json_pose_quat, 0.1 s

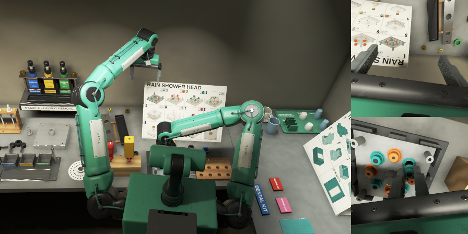R 386 48 61, 0 0 -100, -50 87 0, 16. L 643 163 351, 0 0 -100, 0 100 0, 110. Base. Camera -611 53 1306, 73 -3 -69, 5 -99 9
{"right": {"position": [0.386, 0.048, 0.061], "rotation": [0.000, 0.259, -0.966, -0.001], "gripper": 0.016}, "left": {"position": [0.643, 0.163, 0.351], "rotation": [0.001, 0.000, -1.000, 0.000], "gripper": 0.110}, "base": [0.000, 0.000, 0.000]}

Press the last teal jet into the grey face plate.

{"right": {"position": [0.386, 0.047, 0.057], "rotation": [0.000, 0.259, -0.966, 0.000], "gripper": 0.000}, "left": {"position": [0.643, 0.164, 0.351]}}
